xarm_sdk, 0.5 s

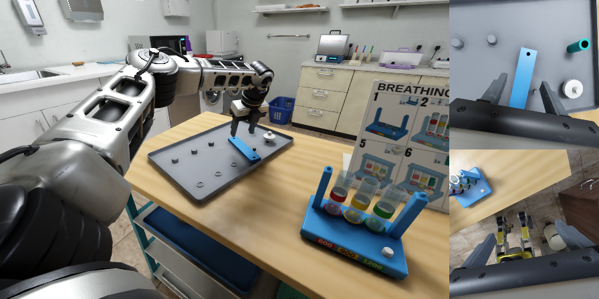R 360 -181 337, 0 0 -100, 1 -100 0, 110. L 573 454 82, 11 32 -94, 94 -34 -1, 62. Base. Head 46 32. Camera 103 64 380, 60 61 -53, 71 -70 0
right.set_servo_cartesian([359.8, -181.3, 336.6, 179.9, 0.0, 0.4])
right.set_gripper_position(850)
left.set_servo_cartesian([573.3, 454.3, 81.5, -179.6, -19.8, 70.3])
left.set_gripper_position(479)
base.move(0.0, 0.0, 0.0)
head.move(45.5, 31.7)

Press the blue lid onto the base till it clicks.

right.set_servo_cartesian([360.0, -181.3, 336.2, 179.9, 0.0, 0.4])
left.set_servo_cartesian([573.6, 452.0, 34.4, -180.3, -20.0, 70.5])
